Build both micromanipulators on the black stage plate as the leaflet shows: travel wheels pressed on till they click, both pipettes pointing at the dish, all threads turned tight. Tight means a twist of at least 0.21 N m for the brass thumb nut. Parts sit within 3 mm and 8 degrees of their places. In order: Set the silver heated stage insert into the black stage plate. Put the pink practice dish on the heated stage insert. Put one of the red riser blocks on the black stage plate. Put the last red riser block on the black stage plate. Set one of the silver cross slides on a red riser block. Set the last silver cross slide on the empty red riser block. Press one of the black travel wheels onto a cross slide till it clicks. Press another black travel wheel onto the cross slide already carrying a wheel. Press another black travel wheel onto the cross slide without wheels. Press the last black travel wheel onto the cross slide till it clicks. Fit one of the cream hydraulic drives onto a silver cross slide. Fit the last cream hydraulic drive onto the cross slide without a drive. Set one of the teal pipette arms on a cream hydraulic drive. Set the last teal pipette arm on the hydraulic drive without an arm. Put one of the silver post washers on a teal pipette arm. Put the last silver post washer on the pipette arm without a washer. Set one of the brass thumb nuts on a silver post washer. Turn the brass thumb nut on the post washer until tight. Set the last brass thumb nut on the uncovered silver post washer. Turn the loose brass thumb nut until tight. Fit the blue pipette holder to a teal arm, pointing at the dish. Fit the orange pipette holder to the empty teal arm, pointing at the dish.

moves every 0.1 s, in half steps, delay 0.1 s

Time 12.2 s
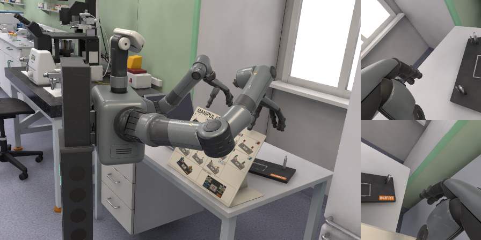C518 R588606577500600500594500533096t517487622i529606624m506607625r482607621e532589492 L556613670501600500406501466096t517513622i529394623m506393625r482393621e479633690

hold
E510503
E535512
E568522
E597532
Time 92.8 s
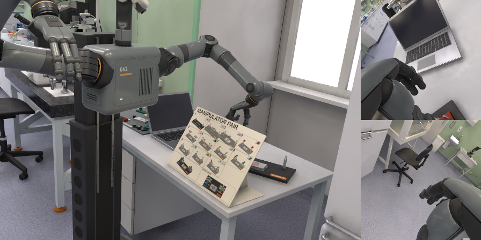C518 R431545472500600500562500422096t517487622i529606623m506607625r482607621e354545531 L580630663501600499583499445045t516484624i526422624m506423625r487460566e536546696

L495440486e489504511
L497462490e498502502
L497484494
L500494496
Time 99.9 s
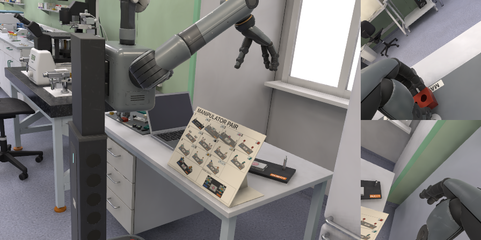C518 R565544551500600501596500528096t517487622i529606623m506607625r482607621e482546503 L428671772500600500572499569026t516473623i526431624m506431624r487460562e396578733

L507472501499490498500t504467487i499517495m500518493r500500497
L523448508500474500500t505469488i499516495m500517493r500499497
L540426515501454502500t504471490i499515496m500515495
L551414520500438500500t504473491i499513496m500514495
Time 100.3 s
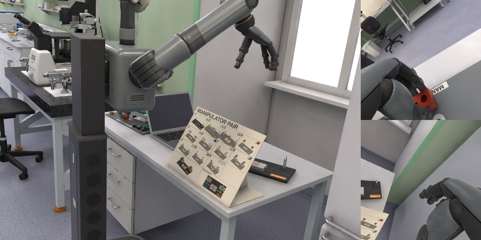C518 R565544551500600500596500528096t517487622i529606623m506607625r482607621e482546503 L432661774501600501557499582026t516473623i526431624m506431624r487459558e396574734

L556412520498428501500t504474491r500499499
L553418519498424501500t504476492i499512497m500513495
L550420519498424501500r500499499e505472504
L550422519499424498500t503476492r500499499e499466503
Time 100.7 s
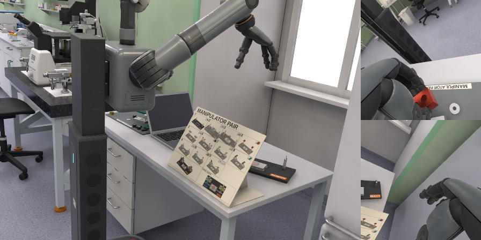C518 R565544552500600500596500528096t517487622i529606623m506607625r482607621e482546503 L444643778500600500506500600026t517473623i526431624m506431624r487458557e399569736

L553420519499424498500e496462500
L556418520497426499500
L560418520498428501500
L558432519500442500500t503475491i499514496
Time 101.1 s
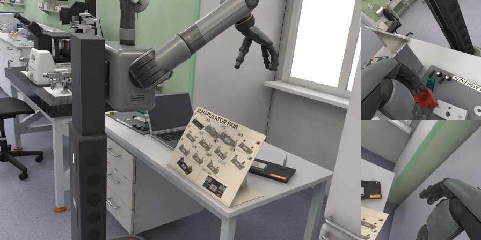C518 R565544551500600500596500528096t517487622i529606623m506607625r482607621e482546503 L454628781500600500458500591026t517473623i526430624m506431624r486457556e398561736

L547456516500462500500
L531478511499480498500
L512492505501492497500
L501500502t503473491m500514495
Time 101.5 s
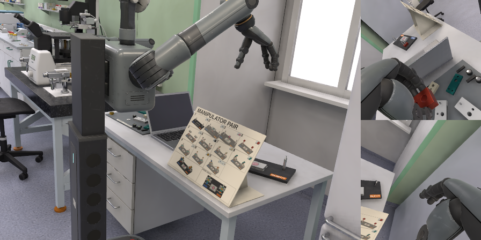C518 R565545551500600500596500528096t517487622i529606623m506607625r482607621e482546503 L463619784501600499437501578026t517473623i526431624m506431624r486457556e399559736

hold
L500500500500500500500
hold
hold
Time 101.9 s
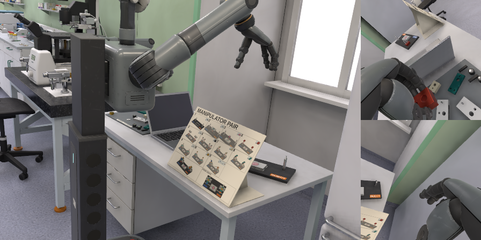C518 R565544551500600500596500528096t517487622i529606623m506607625r482607621e482546503 L462619784501600500436501577026t517473623i526431624m506431624r486457556e399560736

B500500499
B500500493
B500500484
Lt502474491 B500500473
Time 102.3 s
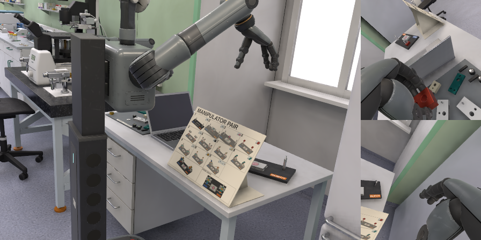C518 R565544550500600500596500527096t517487622i529606623m506607625r482607621e480546502 L464619784501600500437501578026t517473623i526431624m506431624r486457556e401560737

R501500497 L504498498 B500500465
R500500496 B500500458
B500500451
R499500498 B500500444
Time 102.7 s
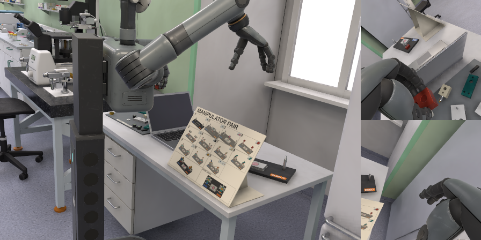C518 R557544536500600500599500516096t517487622i529606623m506607625r482607621e466546498 L483619780501600500446501584026t516473623i526431624m506431624r486457556e417560740

L502500499 B500500439
Re506506498 B500500433
B500500428
B500500424
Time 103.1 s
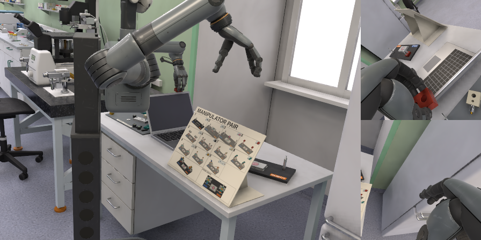C518 R538544513500600500600500494096t517487622i529606623m506607625r482607621e444546495 L519619767501600499466501594026t516473623i526431624m506431624r486457556e442560742

R499500499 B500500420
B500500418
R498500499 B500500417
R498500499 L501498498 B500500417
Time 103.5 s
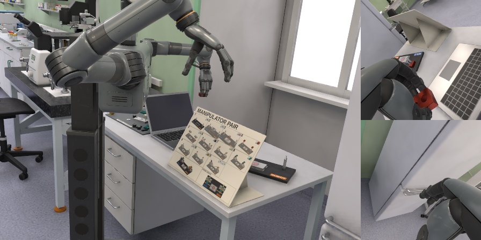C518 R511544492500600500596500471096t517487622i529606623m506607625r482607621e415547497 L554619743501600499489501599026t516473623i526431624m506431624r486457556e474560738

B500500417
B500500418
B500500420
B500500423
